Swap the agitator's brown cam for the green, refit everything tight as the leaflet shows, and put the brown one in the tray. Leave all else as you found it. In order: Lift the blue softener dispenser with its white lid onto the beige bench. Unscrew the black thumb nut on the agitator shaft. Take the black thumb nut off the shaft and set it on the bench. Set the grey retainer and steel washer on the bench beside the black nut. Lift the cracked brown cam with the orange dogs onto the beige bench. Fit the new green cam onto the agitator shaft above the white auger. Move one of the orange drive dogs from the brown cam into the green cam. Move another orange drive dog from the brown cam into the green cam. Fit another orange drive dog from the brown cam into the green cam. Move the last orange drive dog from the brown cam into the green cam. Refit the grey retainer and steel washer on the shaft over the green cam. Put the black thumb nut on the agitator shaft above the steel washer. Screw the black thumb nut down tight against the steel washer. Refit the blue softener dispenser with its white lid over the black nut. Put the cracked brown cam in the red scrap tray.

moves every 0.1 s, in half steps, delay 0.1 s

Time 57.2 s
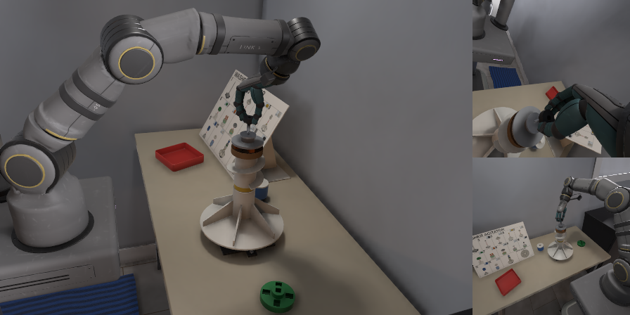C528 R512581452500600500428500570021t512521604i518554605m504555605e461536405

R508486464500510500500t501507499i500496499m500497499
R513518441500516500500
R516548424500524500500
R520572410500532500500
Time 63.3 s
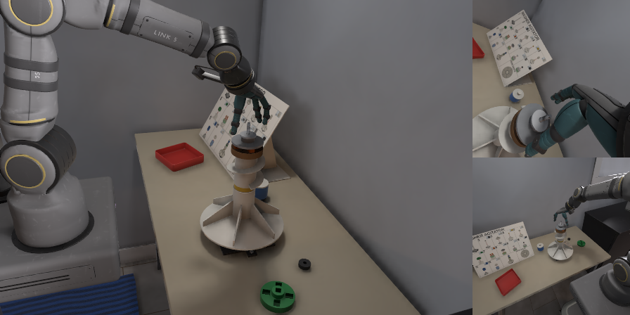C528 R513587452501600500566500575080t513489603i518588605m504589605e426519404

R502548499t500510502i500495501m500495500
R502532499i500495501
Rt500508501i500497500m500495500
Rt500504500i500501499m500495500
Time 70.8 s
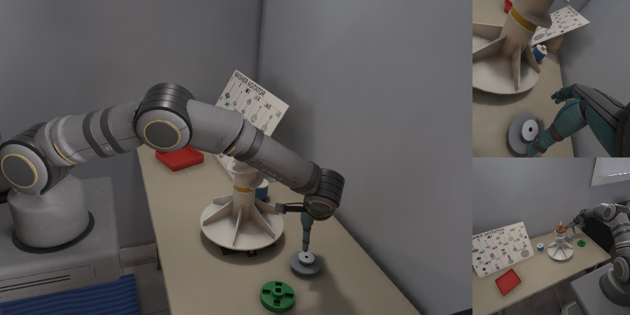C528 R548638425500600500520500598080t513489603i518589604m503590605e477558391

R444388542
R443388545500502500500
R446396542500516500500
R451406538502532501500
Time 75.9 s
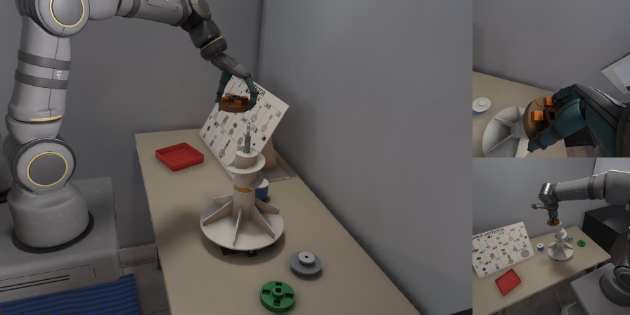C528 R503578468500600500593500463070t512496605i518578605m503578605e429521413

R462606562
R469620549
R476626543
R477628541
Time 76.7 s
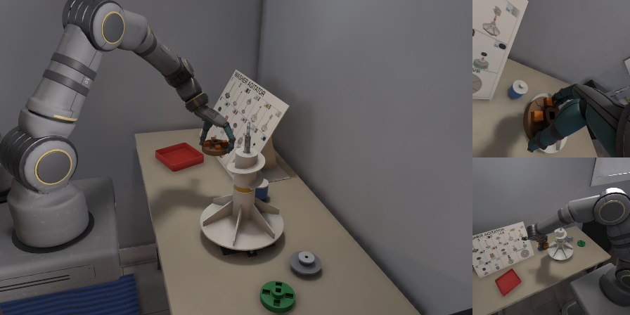C528 R493619486500600500593500463070t512496605i518578605m503578605e439530430

R478626538
R478624538
R480618536502498499500
R482606529
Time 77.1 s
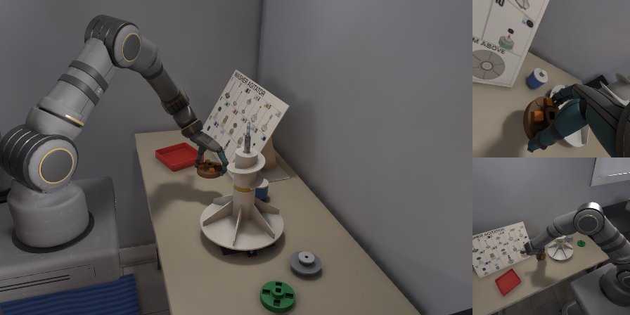C528 R489640493500600500593500463070t512496605i518578605m503578605e443541442

R486586521
R490570514
R494560508
R499550502500500500500e510538518
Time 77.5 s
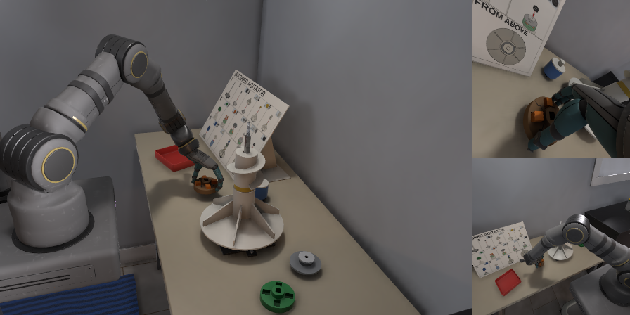C528 R486656497500600500593500464070t512496605i518578605m503578605e444551451

R501532502
R500516500
hold
Rt500515502m501494500
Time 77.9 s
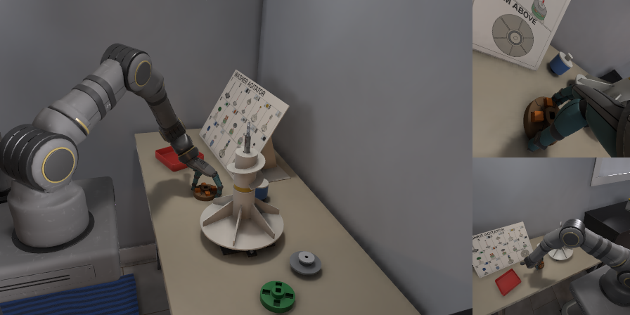C528 R486661497500600500593500464070t512495605i518578605m503578605e445556453

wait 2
Rt500508502i500493501m500497500
R501498498t500501500i500499500m500499500
Rt500499500i500501500m500501500
Ri500502500m500502500
Rt500499500i500502500m500503500
R502494499t500499500i500503500m500503500
R502470499t500497499i500509499m500509500
R500442500
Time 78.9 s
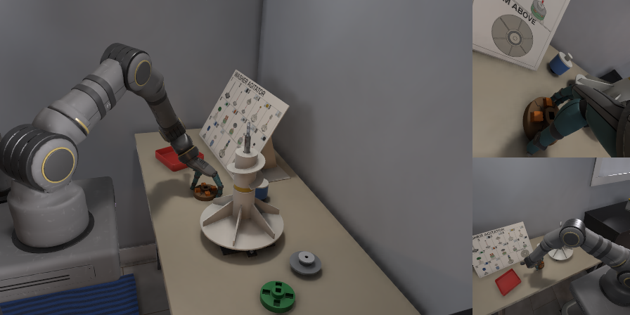C528 R486661497500600500593500464078t512492604i518583605m503582605e445556453

R499418498m500506500
R499406498
R499396498500502500500i500499500
R501386498500504500500
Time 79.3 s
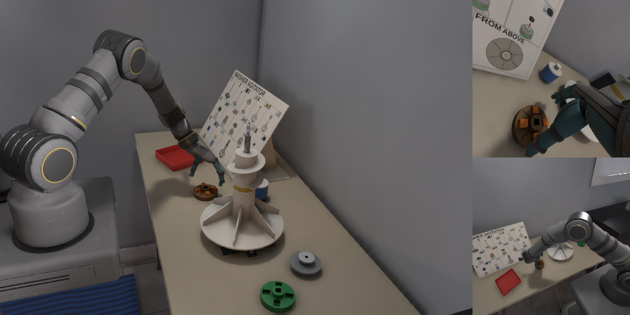C528 R486647497500600500593500463080t512490603i518590604m503589605e444549449

R501370498500508500500
R501352498500510500500
R500340500498512501500
R499332498498512501500
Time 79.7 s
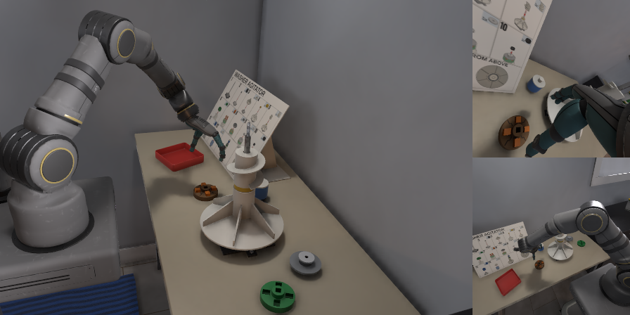C528 R486628497501600501592500460080t512490603i518589604m503589605e441539442

R501332498498512501500
R502332493500512500500
R509336481500512500500
R517340461501514502500
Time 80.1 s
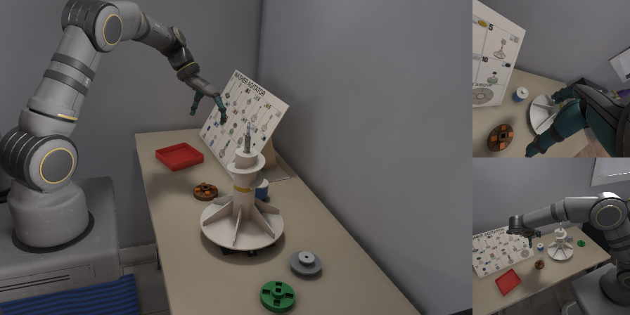C528 R486600497501600500589499454080t512490603i518589604m503589605e437532435

R531356432500514500500
R544378405500512500500
R557412378500512500500
R564442361498512501500
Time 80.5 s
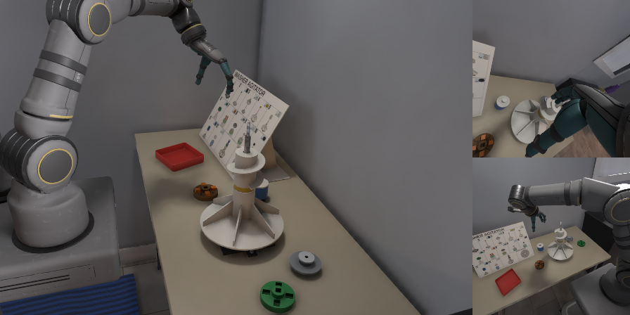C528 R492572485501600501585500447080t512490603i518589604m503589605e434527427

R569468351498514501500
R570486347498514501500
R572496346500512500500
R572498346500512500500
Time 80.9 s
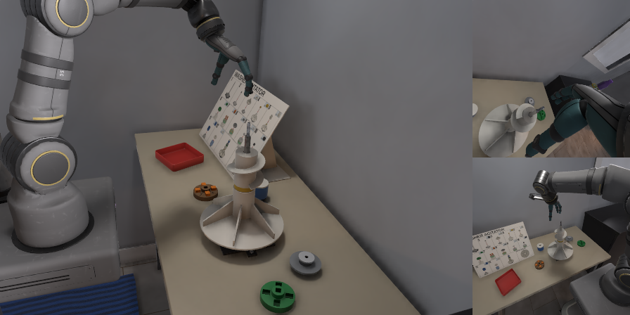C528 R503567460500600500580500440080t512490603i518589604m503589605e430522415

R572500346500512500500
R571500344500512500500
R571504344500512500500
R570510347499514498500
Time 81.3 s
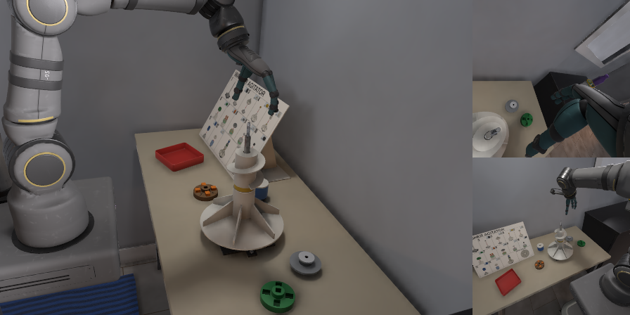C528 R516567434500600500576500435080t512490603i518589604m503589605e427520408

R567530352498514499500
R564554361498512499500
R557588378500512500500
R545616402500512500500
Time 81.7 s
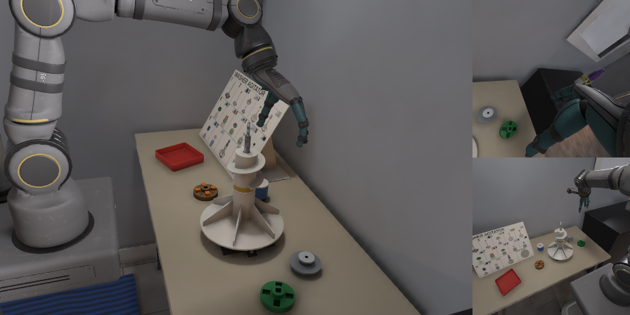C528 R527573409500600500571500429080t512490603i518589604m503589605e430520406

R532642434500514500500
R519656461499512498500
R509664483499512498500
R502668493499512498500e568530523
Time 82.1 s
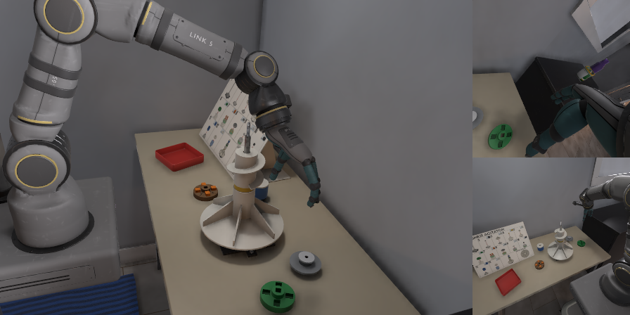C528 R532597398500600500565500424080t512490603i518589604m503589605e439523407

R499668498500512500500
R500668500500512500500
R500660500500512500500
R500650500500512500500
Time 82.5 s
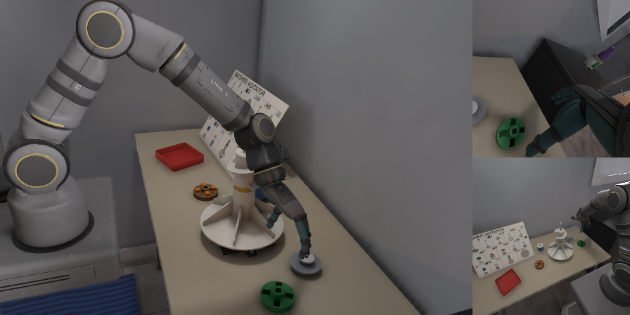C528 R532625398500600500559500420080t512490603i518589604m503589605e451529412

R500626500
R500602500499506498500
R500578500
R500562500
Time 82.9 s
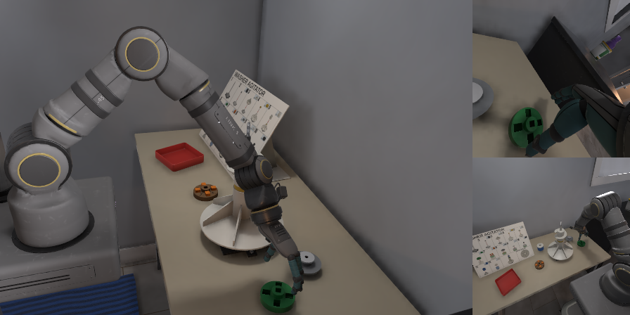C528 R532647398500600499555500417080t512490603i518589604m503589605e462540419

R500540500
R499520498
hold
hold
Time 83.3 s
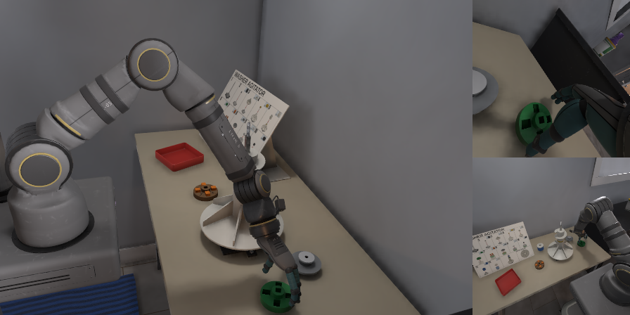C528 R532653398500600499555499417080t512490603i518589604m503589605e466546422

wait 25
R500514500502500501500t500502501i500499501m500498500
R499530498
R499540498
R499540498t500502501i500495501m500498500
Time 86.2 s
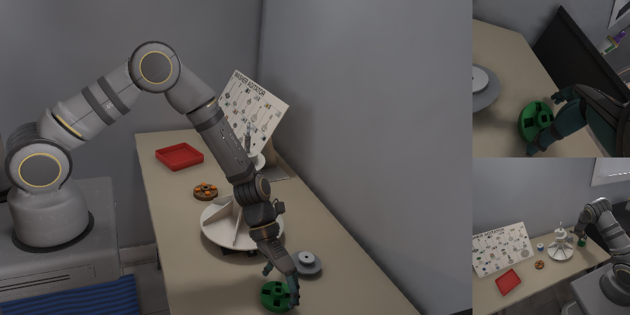C528 R532656398500600500555500417080t512491604i518588605m503588605e467547422

R500528500t500505501i500494501m500495500
R499516498i500495501
Rt500505500i500496500m500495500
Rt500504500i500496500m500495500
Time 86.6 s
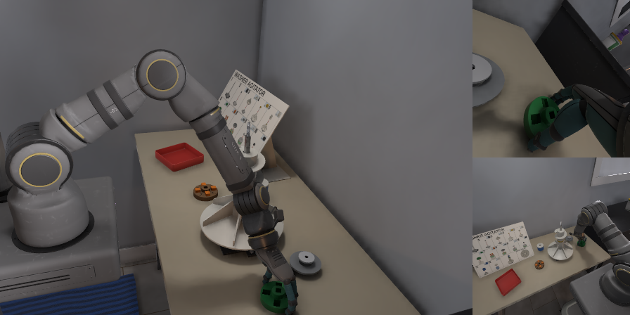C528 R532661398500600500555500416074t513496605i518582606m503583605e469551424

Rt500499500i500502500m500495500
Rt500501500i500501500m500501500
Rt500509501i500496500m500499500
Rt500516502i499490501m500497500
Rt500518501i499489501m500494500
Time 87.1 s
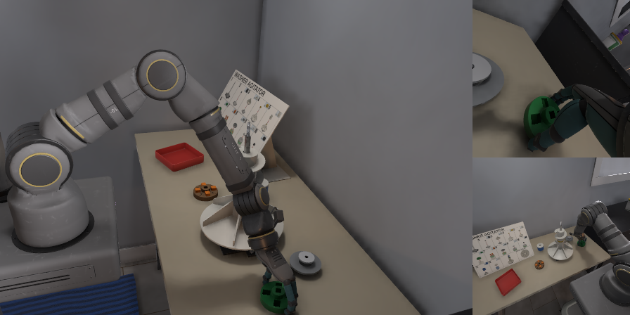C528 R532661398500600500555500417072t513497605i518581606m503582605e469551424

Ri499489501m500493500
R500486500
R500462500i500488501e488472483
R499438502e478456475
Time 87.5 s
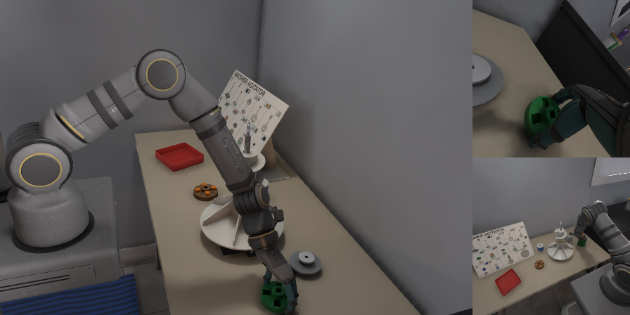C528 R532660398500600500555500417069t512499605i518581606m503581605e469551424

R498426507
R495416516500498500500
R492406528500494500500
R486396538500488500500
